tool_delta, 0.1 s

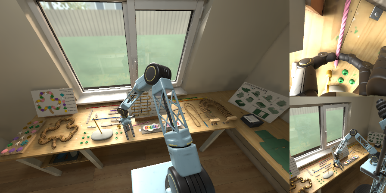R -181 901 561, 3 100 -6, 41 -7 -91, 6, tips 0 -16 158, 30 125 157, 0 13 161, -30 125 157. Base. Camera 906, 0 65 76, 100 0 0

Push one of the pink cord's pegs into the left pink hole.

R500501503499500500494t500508495i500496503m500485490r500495504 B500500500
